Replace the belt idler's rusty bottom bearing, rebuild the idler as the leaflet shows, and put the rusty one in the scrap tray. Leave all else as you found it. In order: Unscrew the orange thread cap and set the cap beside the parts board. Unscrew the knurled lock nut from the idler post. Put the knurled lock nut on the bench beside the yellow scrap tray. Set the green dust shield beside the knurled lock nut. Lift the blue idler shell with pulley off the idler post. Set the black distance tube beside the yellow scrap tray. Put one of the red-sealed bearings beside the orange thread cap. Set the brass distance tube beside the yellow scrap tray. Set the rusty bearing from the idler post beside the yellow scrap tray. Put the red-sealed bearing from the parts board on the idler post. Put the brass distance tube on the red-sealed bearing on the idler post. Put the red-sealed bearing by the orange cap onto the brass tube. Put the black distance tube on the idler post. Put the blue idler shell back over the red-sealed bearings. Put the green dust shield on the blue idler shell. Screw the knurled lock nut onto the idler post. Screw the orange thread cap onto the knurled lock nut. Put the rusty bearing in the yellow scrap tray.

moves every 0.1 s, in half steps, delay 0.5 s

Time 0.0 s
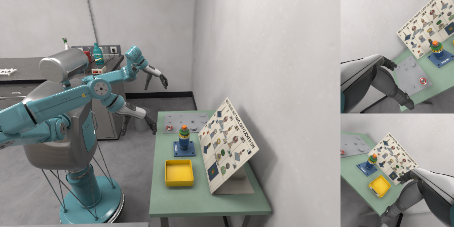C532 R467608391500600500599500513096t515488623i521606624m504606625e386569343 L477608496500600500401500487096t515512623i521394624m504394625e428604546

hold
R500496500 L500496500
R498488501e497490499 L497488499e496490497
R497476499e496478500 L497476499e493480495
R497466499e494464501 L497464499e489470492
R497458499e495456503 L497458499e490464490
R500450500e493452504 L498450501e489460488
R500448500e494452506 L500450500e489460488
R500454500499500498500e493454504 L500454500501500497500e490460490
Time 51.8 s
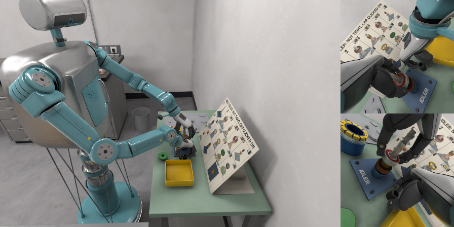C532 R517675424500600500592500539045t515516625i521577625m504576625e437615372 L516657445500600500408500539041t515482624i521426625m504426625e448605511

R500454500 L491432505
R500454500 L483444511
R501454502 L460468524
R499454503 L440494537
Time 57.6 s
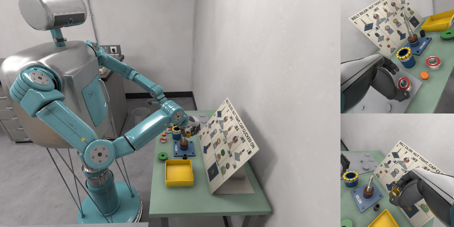C532 R519634413490596525592499540020t515530624i521565625m504564625e440605355 L495670493493598483408500538064t515493624i521414626m504414625e423602555

R508570418
R504584436
R502596462
R502598483
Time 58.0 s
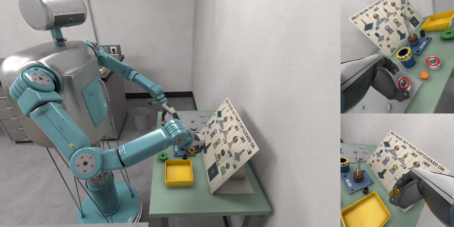C532 R521641389490596525592500540020t515530624i521565625m504564625e436604347 L495671493493598483408500538064t515493624i521414626m504414625e423602555

R500590496
R500578500
R500558500
R501536502
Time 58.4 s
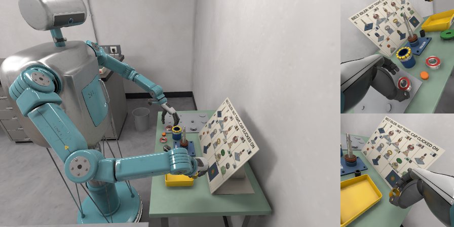C532 R522657373489596525592500540020t515530624i521565625m504564625e435605348 L495670493493598483408500538064t515493624i521414626m504414625e423602555

R500518500
hold
hold
R500502500t501512497i500491497m500496498 L500516500
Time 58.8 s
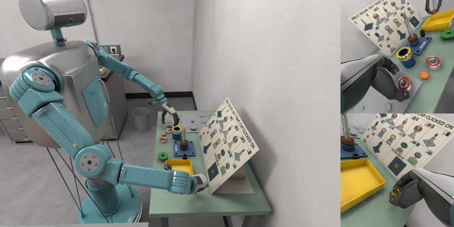C532 R522675372489596525592500540020t515530624i521565625m504564625e440606356 L495670493493598483408500538064t515493624i521414626m504414625e423602555

Rt500504499i500497499m500499499 L500532500
Rt500499500i500501500m500501500 L499534498
R500498500t500499500i500502500m500502500 L499526498
R500496500t500499500i500502500m500502500 L500516500
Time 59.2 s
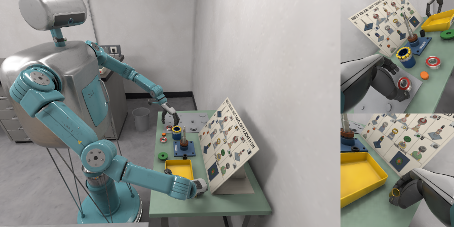C532 R522679372490596525592500540020t515530624i521565625m504564625e441606358 L495670493493598483408500538064t515493624i521414626m504414625e423602555

R502490499t500498500i500502500m500503500 L501508502
R502470499t500494500i500505500m500506500
R500448500t500489500i500511500m500511501
R498422501t501484500i500515500m500515501
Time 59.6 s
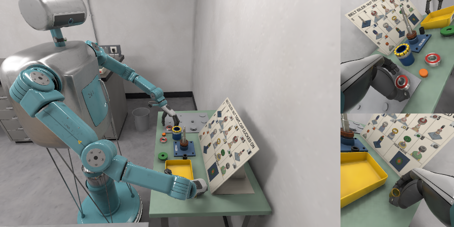C532 R522679372490596524592500539023t515528624i521566625m504565624e441606358 L495676492493598483408500538064t515493624i521414626m504414625e423605553

R498402505t501485500i500514500m500514500
R498396517m500509500
R497400533t500495500e495480469 Lm501499500
R496410552e503484480
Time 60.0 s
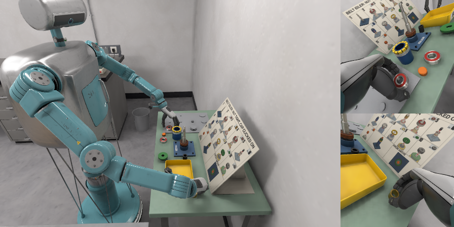C532 R523674372490596524592500539031t514524624i521570625m504570624e438606354 L495678493493598483408500538064t515493624i521414626m504414625e423605553

R494422569
R492438586
R493450597
R491464602 Lm499500500
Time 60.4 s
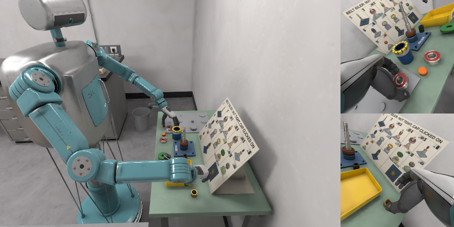C532 R522651376490597524592500539063t515508624i521586625m504586625e435604346 L495678493493598483408500538064t515493624i521414626m504414625e423605553

R490474603
R490480605
R491486607
R490494608
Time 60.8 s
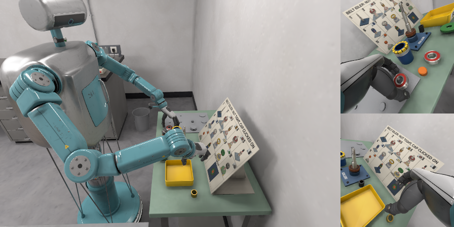C532 R521639390490597524592500539064t515507624i521586625m504586625e437603347 L495678493493598483408500538064t515493624i521414626m505413625e423605553

R490498608 Lm500500501
R489500606
R490504600
R492520579
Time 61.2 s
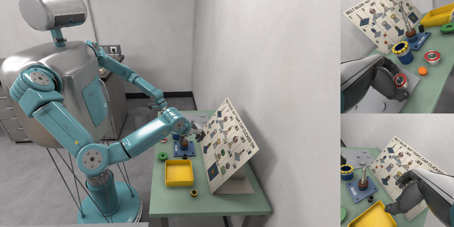C532 R519633412490596524592500539064t515507624i521586625m504586625e442605357 L495678493493598483408500538064t515493624i521414626m504414625e423605553

R496538552
R498562526
R498578510
R498588501
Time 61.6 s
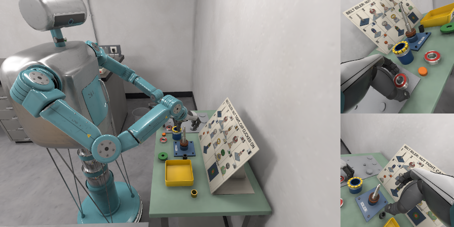C532 R517633435489596524592500540064t515507624i521586625m504586625e446606371 L495677493493598483408500538064t515493624i521414626m504414626e423605553

R500588500
R500584500 Lm500500499
R500576500
R499560498
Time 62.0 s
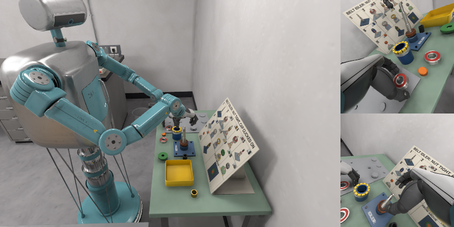C532 R516643445489596524592500540064t515507624i521586625m504586625e444609377 L495677493493598483408500538064t515493624i521414626m504414626e423605553

R500540500
R500520500
R500508500
hold
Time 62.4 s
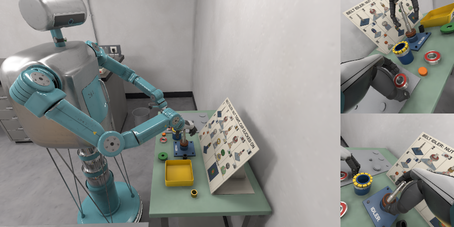C532 R516661445489596524592500540064t515507624i521586625m504586625e441613380 L495677493493598483408500538064t515493624i521414626m504414625e423605553

Lm500500501
hold
hold
hold
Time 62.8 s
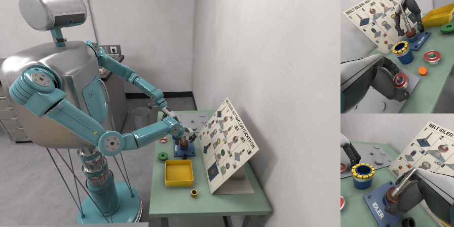C532 R516668445490596525592500540064t515507624i521586625m504586625e440613382 L495678493493598483408500538064t515493624i521414626m504414625e423605553

Rt500504500i500497500m500497500 Lt500498500i500502500m500503500
Rt500510500i500491500m500492500 Lt500492500i500508500m500508500
Rt500513500i500488500m500488500 Lt500488500i500511500m500512500
Rt500512500i500488500m500488500 Lt500489500i500511500m500512500
Rt500501500i500499500m500499500 Lt500490500i500505500m500505500
Rt500505499i500497499m500500499 Lt500502500i500502500
Rt501513498i500493499m501498499 Lt501496499i500504499m500502499
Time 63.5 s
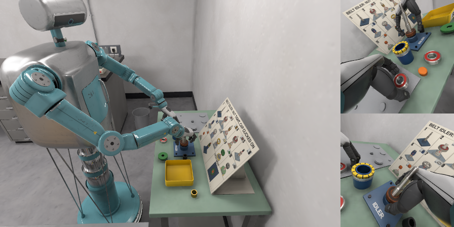C532 R516668445490596524592500540061t515509624i521585625m504584625e440614382 L495677493493598483408500538062t515492624i521415626m504415626e423605553

Rt501518497i499489498m501495499 Lt501488497i499509498m500505498
R500498500t501516497 L500498500t502481496i499512497m500506498
R500484500t501518497i499487498m500493499 L500482500i499511498
R500466500t502518496 L500460500t501482497i500513498m500507499
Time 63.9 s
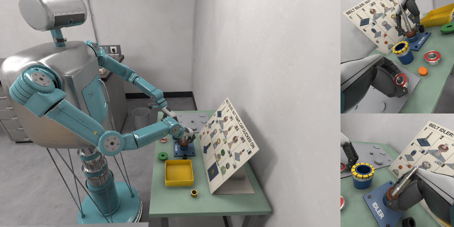C532 R516668445490596524592500540042t515518624i521576625m504576625e440614382 L495677493493598483408500538043t515484625i521425626m504425626e423605553

R502444499 L501440497
R500430500 L503430494e509470520
R500422500 L506426490
R502422499e518478483 L508426482
R502422499 L511430474
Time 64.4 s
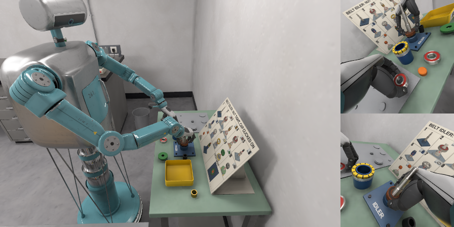C532 R516666445490596524592500539041t515519624i521575625m504575625e440613381 L495675493493598483408500538040t515482624i521426625m504426625e423604554

R499424498 L516434466
R498430492 L517440459
R496440480 L519442456
R489462454 L522446452
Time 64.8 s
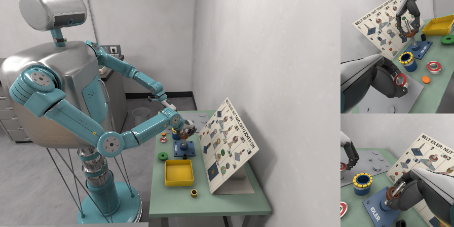C532 R516650445490596524592500539040t515519624i521575625m504575625e443610377 L496659490493598483408500538040t515482624i522427625m504427625e425598557

R482484428 L524450448
R478498408 L526456443
R474506396 L527462440
R472508393 L528472437
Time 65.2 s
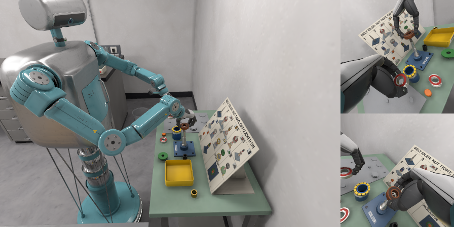C532 R516636444490596524592500539040t515519624i521575626m504575625e446607374 L499647484493598483408500538040t515482624i522427625m504427625e431597554

R473510394 L529482435
R476518395 L531492431
R476528397 L532498433
R476538400 L532500433
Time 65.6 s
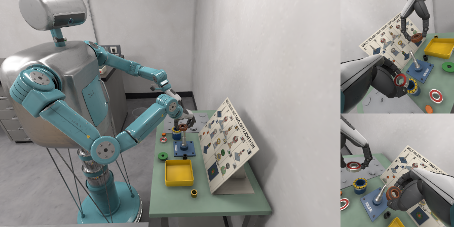C532 R512633427490596524592499539040t515519624i521575626m504575625e440608360 L504637472493598483408500538040t515482624i522427625m504427625e440596545

R476548404 L529502435e529492439
R476556409 L521512450
R477560410 L513520470
R479568418 L505516488
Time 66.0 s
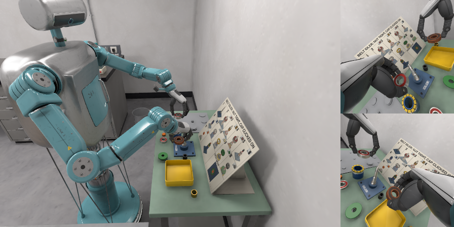C532 R506636405490596525592499539040t515519624i521575625m504575625e428608344 L511634458493598483408500538040t515482624i522427625m503427625e448596532

R483578430 L501506497
R487588450
R491590466498500501500
R494584485
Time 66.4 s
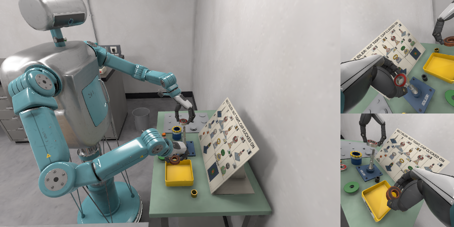C532 R501647385490596525592500540040t515519624i521575626m504575625e417607334 L516636446493598483408500538040t515482624i522427625m503427625e452595521

R498570496
R500552500
R500534500
R500516500
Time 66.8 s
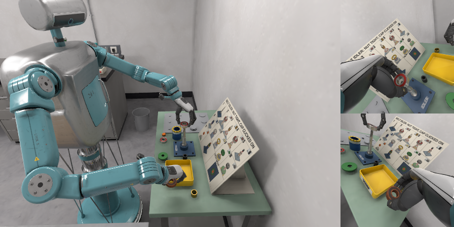C532 R497664372490596525592500540040t515519624i521575626m504575625e412609334 L516637445493598483408500538040t515482624i522427625m503427625e452596520

hold
hold
R500504500t500509499i500493499m500497499 L502516499
Rt500501500i500499500m500499500 L502534499
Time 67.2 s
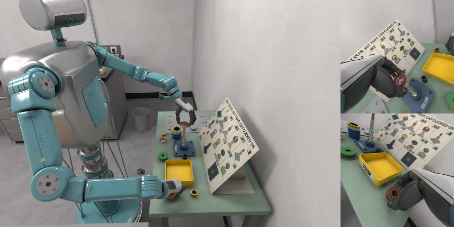C532 R497678370489596524592500540040t515519624i521575626m504575625e413613338 L516637445493598483408500538040t515482624i522427625m503427625e452596520

Rt500499500i500501500m500501500 L502554499
R500500500t500499500i500502500m500502501 L500564500
R500498500t500499500i500503500m500503501 L500562500
R500490500t500498500i500503500m500504501 L500550500
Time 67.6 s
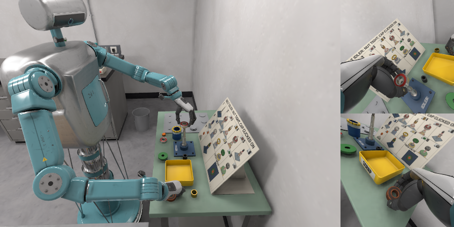C532 R497679370490596524592500540040t515519624i521575625m504574625e413613339 L516637445493598483408500538040t515482624i522427625m503427625e452596520

R500472500t500493500i500507500m500510500 L500538500
R502452499m500508500 L498532501
R512444501t500496500m500505500 L501530502496500500500
R526448502m500501500 L501532502492500502500
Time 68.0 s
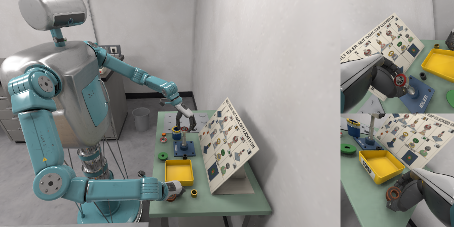C532 R497679370490596524592500540044t515516625i521576626m504575625e413613339 L516649445493598483408500538040t515482624i522427625m503427625e449601518

R552466504 L501536502490500503500
R576486507 L501536502493500504500
R592500507 L501534502495500503500
R592508507 L500530500
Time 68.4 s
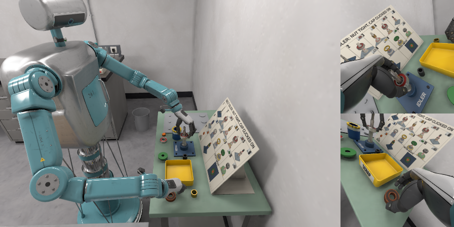C532 R497672370489596524592500540058t515510625i521583626m504584626e413610336 L516657445493598483408500538040t515482624i522427625m503427625e448603516

R567518507 L500520500
R536524503
R513518500
R506508499
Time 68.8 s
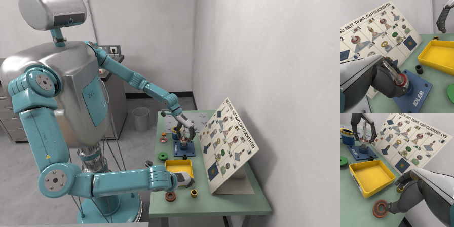C532 R512666371489596525592500540059t515510625i521583626m504584626e426609343 L517666445490597477408500538040t515482624i522427625m503427625e446606514

hold
hold
hold
hold
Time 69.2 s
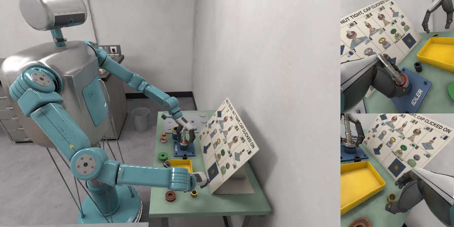C532 R522670372489596525592501540059t515510625i521584626m504584626e437606352 L517668445490597476408500538040t515482624i522427625m503427625e446606514

hold
R500520500t500505500i500495500m500495500
R502540499
R503540501m500495500
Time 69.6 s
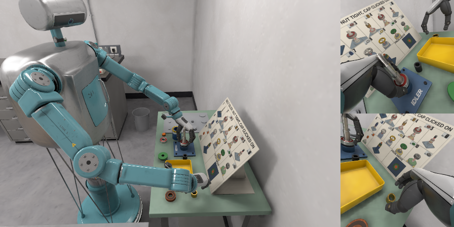C532 R522670372489596524592500540059t515510625i521584626m504584626e438606352 L517668445490597476408500538040t515482624i522427625m503427625e446606514

R503530501t500501500i500499500m500499500
R500518500t500507499i500495499m500497499
R500510500t500501500i500499500m500499500
Rt500507499i500495499m500496499
Rt500499500i500501500m500499500
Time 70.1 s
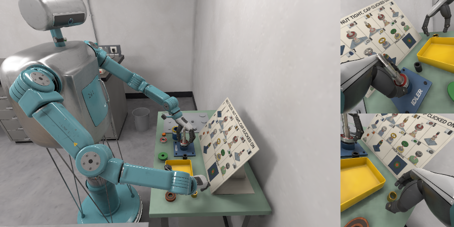C532 R523675372489596524592500540051t515514625i521579626m504580626e441605356 L517668445490597476408500538040t515482624i522427625m503427625e446606514

Rm500501500
Rm500501500
hold
Rt500499500
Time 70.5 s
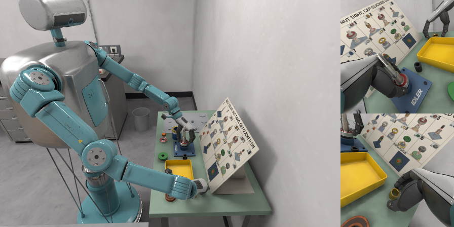C532 R523679372489596524592500540045t515517624i521577625m504577625e442605358 L517668445490597476408500538040t515482624i522427625m503427625e446606514

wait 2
Rt500506500i500495500m500495500 L500502500t500490499i499506499m501503499
Rt500511500i500489500m500489500 Lt500499500i500501500m500501500
Rt500512500i500489500m500489500 Lt500501500i500499500m500499500
Rt500510500i500489500m500488500 L500500500t500501500i500498500m500498500
Rt500499500i500499500m500499500 L500496500t500502500i500498500m500497500
Rt500505499i500497499m500500499 L500490500t500502500i500497500m500497500
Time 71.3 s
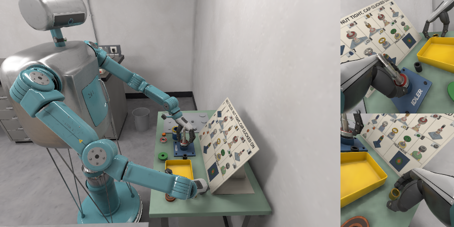C532 R523679372489596524592500540045t515517624i521577625m504577625e442605358 L517668445490597476408500538040t515482624i522427625m503427625e446606513

Rt501512496i499493497m500499498 L500470500t500507500i500492500m500491500e509488516
R499498498t502517495i499490497m500496498 L500448500t500508500i500490500m500490500
R500482500t501509497i500494498m500498499 L500424500i499492500
R500460500t501509498i500492499m500496500 L500408500
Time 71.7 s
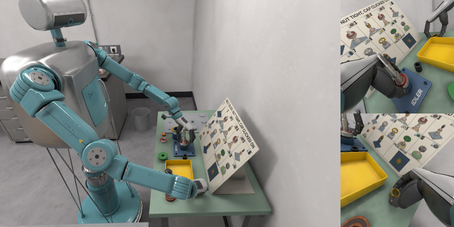C532 R523679372489596524592500540022t515528625i521565626m504564625e442605358 L517668445490597476408500538044t515484625i522424626m504425625e446606514

R499434498i500492498 L500402500
R499412503t501510498i499491498 L498404501m501499500
R499404512t501512497m500496499 L491418505503500501500
R499404523t502515496i499490497e489480463 L482438509504500500500
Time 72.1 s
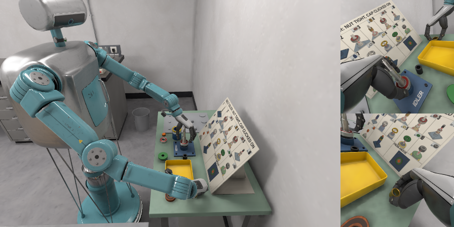C532 R523678372489596524592500540020t515530623i521565625m504565624e441605357 L517660445491597476408500538060t514491625i522416626m503416625e448603518

R495412541t502516495i500489497m501496498 L465464519513500495500
R494422560 L448488526522500490500
R493436576t502517495i499488496m501494498 L436512532530500488500e487502534
R493446583 L430532538531500490500e481508533
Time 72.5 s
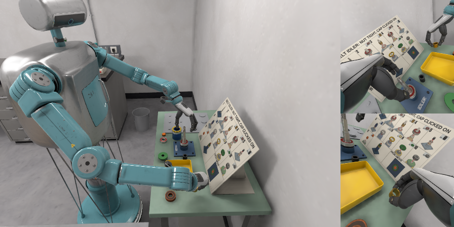C532 R523663372490597524592500540020t515529624i521565625m504564625e436605348 L516640445491597476408501538064t515493625i521414626m504414625e451597522

R491454589 L430554540520500494500e468520538
R493460592 L436572537
R492466595 L443586533
R491476598 L453594527
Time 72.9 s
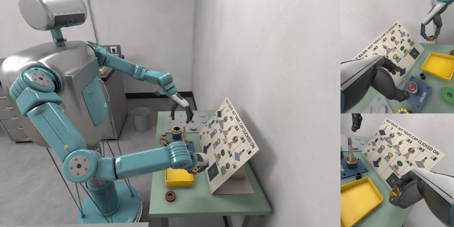C532 R522645382489597524592500539020t515530624i522565625m504564625e436602345 L508634450496599488407501538065t515493625i521414626m504414625e449596529

R491486598502500499500 L464598522
R489494599 L473596517
R489500601 L483580511
R490500600 L491558505e488514495
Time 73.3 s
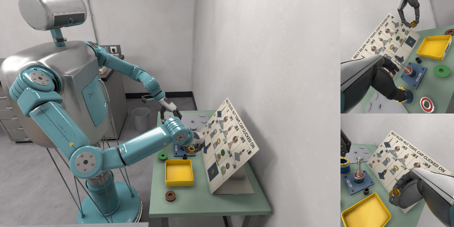C532 R520636401489597524592500539020t515529624i521564625m504564625e440603351 L494646459500600500407501538065t515493625i521414626m504414625e441602537

R492502595 L498532501
R493504588 L502512499
R493512563
R495520537 L500500500
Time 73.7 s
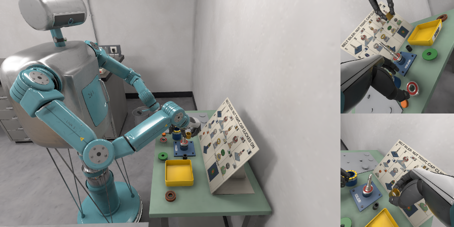C532 R518633425490596524592500539020t515529624i521564625m504564625e444605362 L487668463500600500407500538065t515493625i521414626m504414625e432609539

R499516514
hold
hold
hold
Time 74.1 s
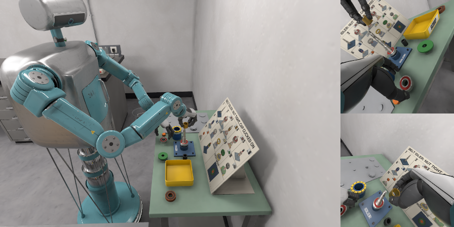C532 R517634442489596524592500540020t515529624i521564625m504564625e447605374 L486672463500600499407500538065t515493625i521414626m504414625e432610538

R499516498 L500516500
R499536498 L500532500502500499500
R498558501 L497534499
R498566501 L498526501
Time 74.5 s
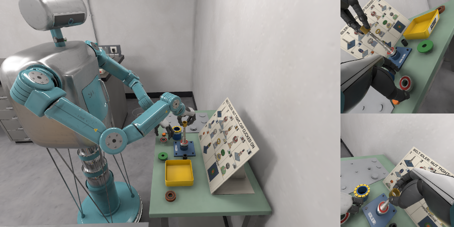C532 R516637445490596525592500539020t515529624i521564625m504564625e447606375 L486672464500600499407500538065t515493625i521414626m504414625e432610538

R498564501 L500516500
R502550499
R502540499 L500502500
R500532500
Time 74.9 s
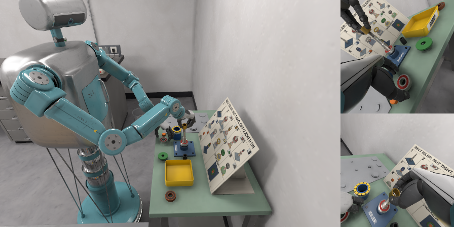C532 R516644445490596525592500540020t515529624i521564625m504564625e445608376 L486677464500600500407500538065t515493625i521414626m504414625e431612536

R498532501
R500532500t501517495i500488497m500493497
R500532500
R500530500
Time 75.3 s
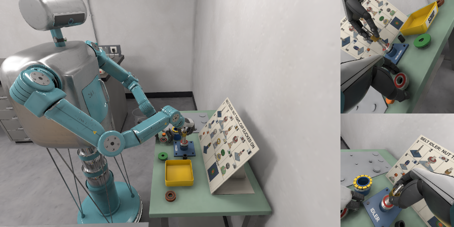C532 R516656445489596525592500540020t515529624i521564625m504564625e443611378 L486679464500600500407500538065t515493625i521414626m504414625e430613536

R500520500
hold
hold
R500502500t501513496i499492497m500496498 Lt501498500i500501500m500503500
